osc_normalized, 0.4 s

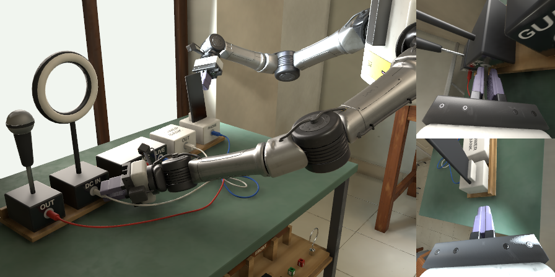R 600 -219 148, 14 75 -65, 88 -40 -26, 0. L 796 372 49, 97 11 -23, -19 -27 -94, 11. Base. Camera 526 1212 529, 4 -92 -38, -100 -4 0

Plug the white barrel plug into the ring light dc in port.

[0.000, 0.000, 0.000, 0.000, 0.000, 0.000, 1.00, 0.008, 0.003, 0.018, -0.292, 0.207, -0.001, 1.00, 0.000, 0.000, 0.000]
